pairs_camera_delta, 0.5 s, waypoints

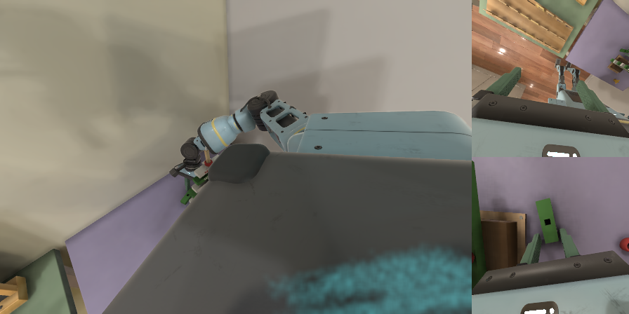R -196 147 706, -13 87 48, -91 -30 30, 38. L -417 186 -172, 0 71 71, 46 -63 63, 110. Base. Head -63 45. Camera 620, 0 -71 -71

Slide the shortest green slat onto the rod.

R: position x=+0 y=+1 z=+1 grip=-26 | L: position x=+0 y=+0 z=+0 | base forward=+0 left=+0 turn_left=+0.0
